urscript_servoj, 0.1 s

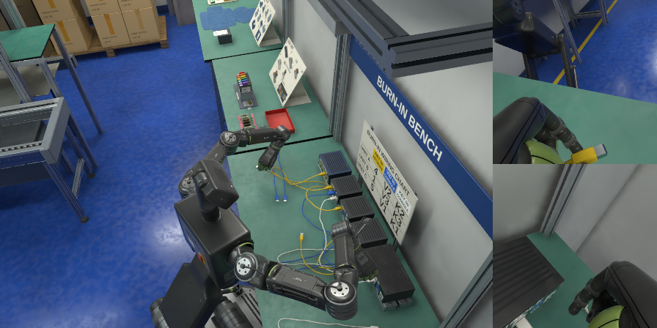R joints 125 64 -129 118 -110 100 -38, 426 -404 169, 16 0 -99, -1 -100 -1, 12, tips 15 28 124, 15 66 126, 6 43 74, -10 40 66, -21 39 60. L joints 91 33 -112 47 -64 114 42, 479 356 92, -11 26 -96, 92 40 0, 1, tips 15 -36 123, 16 -59 125, 7 -45 63, -10 -43 56, -21 -41 51. Torso joints 386. Base. Camera -264 -811 1498, 35 62 -70, 83 -56 -8
servoj([2.1904, 1.1226, -2.2584, 2.0664, -1.9259, 1.7502, -0.6584]) # right
rq_move(224) # right
set_thumb([0.015, 0.028, 0.124]) # right
set_index([0.015, 0.066, 0.126]) # right
set_middle([0.006, 0.043, 0.074]) # right
set_ring([-0.010, 0.040, 0.066]) # right
set_little([-0.021, 0.039, 0.060]) # right
servoj([1.5952, 0.5703, -1.9504, 0.8172, -1.1183, 1.9921, 0.7343]) # left
rq_move(253) # left
set_thumb([0.015, -0.036, 0.123]) # left
set_index([0.016, -0.059, 0.125]) # left
set_middle([0.007, -0.045, 0.063]) # left
set_ring([-0.010, -0.043, 0.056]) # left
set_little([-0.021, -0.041, 0.051]) # left
set_torso([0.386])
set_base([0.000, 0.000, 0.0000])

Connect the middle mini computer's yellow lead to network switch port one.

servoj([2.1925, 1.1228, -2.2574, 2.0662, -1.9243, 1.7518, -0.6602]) # right
rq_move(225) # right
set_index([0.015, 0.065, 0.125]) # right
set_ring([-0.010, 0.040, 0.065]) # right
servoj([1.6864, 0.5502, -2.0763, 0.9568, -1.1846, 1.9761, 0.5162]) # left
rq_move(255) # left
set_thumb([0.017, -0.055, 0.116]) # left
set_index([0.019, -0.039, 0.117]) # left
set_torso([0.385])
set_base([0.000, 0.000, 0.0005])
